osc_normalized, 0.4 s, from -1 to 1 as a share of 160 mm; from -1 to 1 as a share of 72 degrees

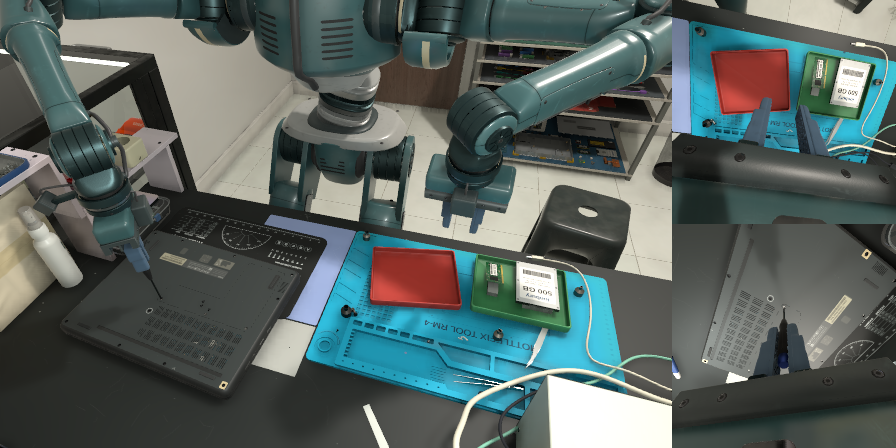R 497 -150 131, -2 0 -100, -77 -64 1, 10. L 299 325 178, -27 1 -96, 2 100 0, 31. Base. Camera 824 327 625, -69 -28 -67, -35 94 -3

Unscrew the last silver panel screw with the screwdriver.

[-0.006, 0.001, 0.002, -0.011, 0.003, -0.691, 1.00, 0.000, 0.000, 0.000, 0.000, 0.000, 0.000, 0.45, 0.000, 0.000, 0.000]
